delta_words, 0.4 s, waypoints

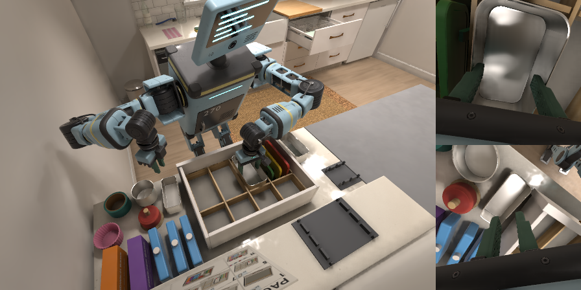R -253 606 466, 0 100 0, 34 0 94, 22. L 93 737 537, -1 100 -1, -92 -1 -39, 68. Base. Camera 802, -4 73 68, 100 6 0

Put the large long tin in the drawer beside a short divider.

R down 5 near 1 cw 11 L right 1 up 30 away 1 tipaway 1 close 31 B500500500
